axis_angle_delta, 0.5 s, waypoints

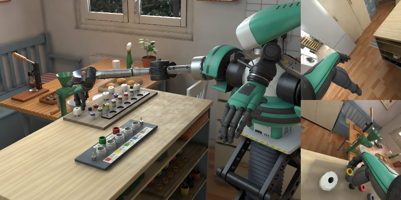R 387 -828 34, -1 -1 -100, -3 -100 1, 20, tips 15 28 125, 24 62 126, 6 64 125, -10 40 66, -21 40 59. L 443 171 298, 0 0 -100, -100 0 0, 96, tips 15 12 123, 21 -106 124, 4 -106 125, -13 -107 122, -28 -104 102. Base. Camera 1178 696 747, -59 -72 -38, -77 64 -2

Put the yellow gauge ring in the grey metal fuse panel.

right position: 0.6 2.3 2.9; rotation: -0.01 0.01 1.00 6.1; gripper: 0.3; thumb: 0.1 1.2 -0.3; index: -0.1 -0.5 -0.1; middle: 0.0 -0.5 -0.2; ring: 0.0 0.0 -0.5; little: 0.1 0.0 -0.3
base: 0.0 0.0 0.0
